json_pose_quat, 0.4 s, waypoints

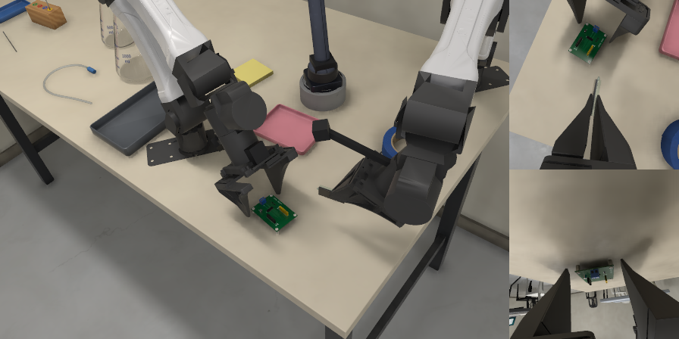R 258 -198 14, 52 28 -81, -48 88 0, 70. L 338 -84 87, -30 -38 -87, -75 66 -3, 6. Camera 798 -251 678, -68 6 -73, 21 97 -11
{"right": {"position": [0.258, -0.198, 0.014], "rotation": [0.302, -0.236, 0.921, 0.075], "gripper": 0.070}, "left": {"position": [0.338, -0.084, 0.087], "rotation": [0.223, 0.398, -0.882, 0.116], "gripper": 0.006}}

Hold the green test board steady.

{"right": {"rotation": [0.301, -0.236, 0.921, 0.075], "gripper": 0.064}, "left": {"rotation": [0.223, 0.397, -0.883, 0.116], "gripper": 0.004}}
